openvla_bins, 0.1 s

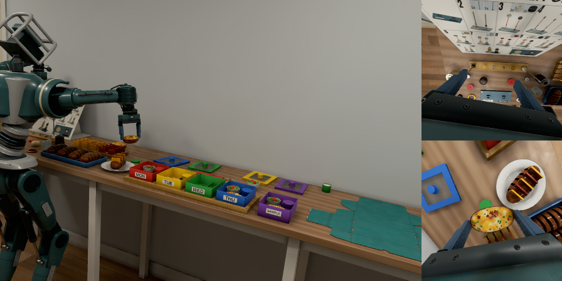R -431 -20 1899, 5 99 10, -68 11 -73, 94. L -1100 -322 2265, -9 97 23, 82 21 -53, 102. Base. Camera 585, 10 -97 -23

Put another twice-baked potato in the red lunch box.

138 135 107 125 153 134 213 128 128 128 128 128 128 236 128 128 128
